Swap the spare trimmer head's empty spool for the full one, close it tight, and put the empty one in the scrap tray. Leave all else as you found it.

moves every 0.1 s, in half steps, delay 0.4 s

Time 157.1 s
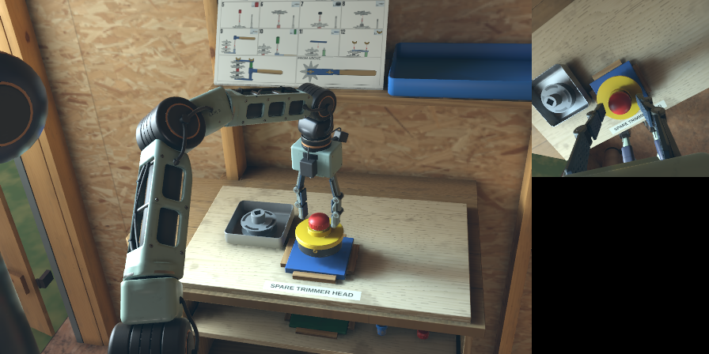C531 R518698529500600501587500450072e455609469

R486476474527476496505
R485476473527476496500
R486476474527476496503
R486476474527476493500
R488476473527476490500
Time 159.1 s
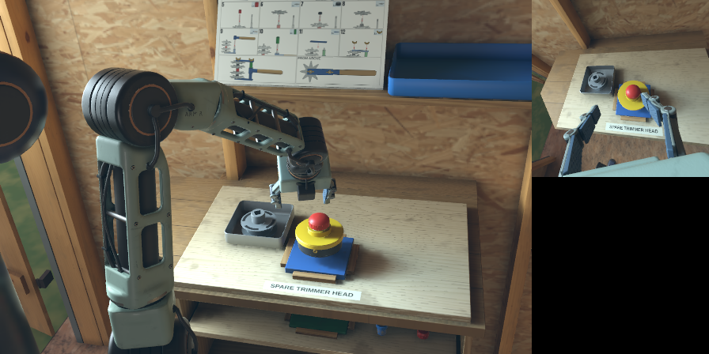C531 R508676512497580560600500505089e455575419

hold
hold
hold
hold
hold
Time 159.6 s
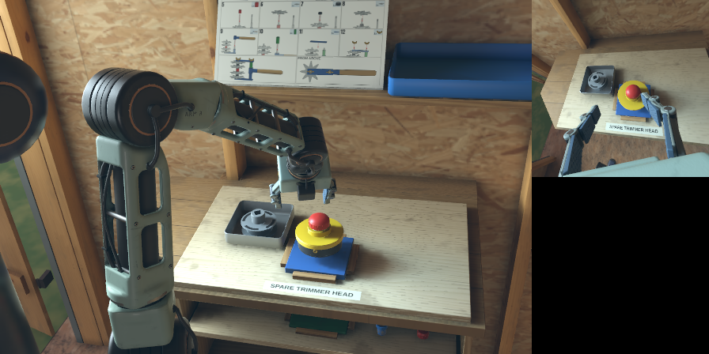C531 R508676512497580559600500505089e455575419

done
